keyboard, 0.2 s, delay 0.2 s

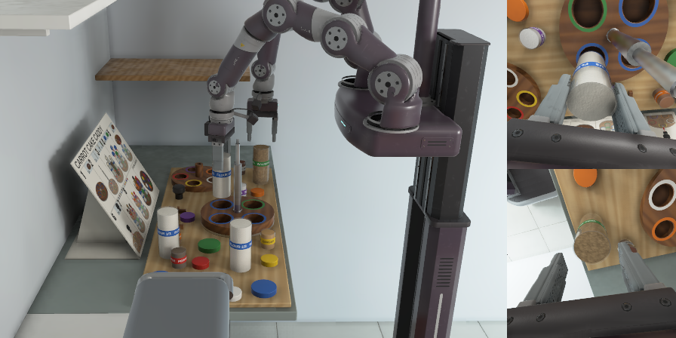R 35 630 1840, 0 100 0, -100 0 4, 68. L -82 623 1599, 0 100 0, -25 0 -97, 54. Base. Camera 798, 0 37 93, 100 -1 0

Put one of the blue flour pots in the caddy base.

L> f5 x10
